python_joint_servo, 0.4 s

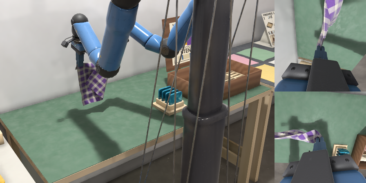R joints -22 26 92 -5 -107 5, 579 -32 1096, 21 0 -98, 25 -97 5, 2. L joints -6 22 98 -1 -111 -85, 580 167 1096, 17 0 -99, -99 0 -17, 2. Torso joints 843. Base. Camera -880 863 1678, 74 -53 -42, -59 -81 -1
right.servo_j([-0.384, 0.452, 1.612, -0.081, -1.871, 0.092])
right.gripper.move(0.002)
left.servo_j([-0.103, 0.391, 1.714, -0.016, -1.938, -1.475])
left.gripper.move(0.002)
torso.move(0.843)
base.move(0.000, 0.000, 0.000)

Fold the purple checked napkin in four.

right.servo_j([-0.383, 0.450, 1.615, -0.081, -1.869, -0.114])
right.gripper.move(0.003)
left.gripper.move(0.003)
